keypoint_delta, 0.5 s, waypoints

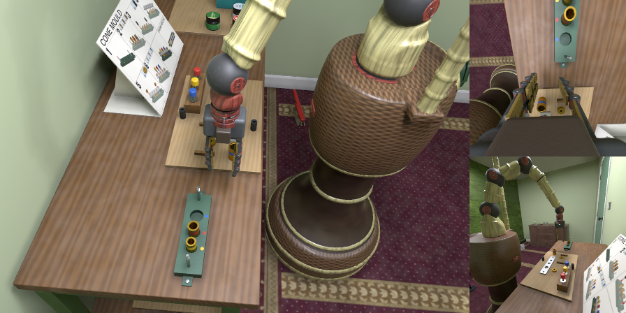R 3 715 566, -1 100 -2, -100 -1 6, 48. Base. Camera 835, 4 77 64, 100 -5 0

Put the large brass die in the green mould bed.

R528514604501499502501500502 B500500500
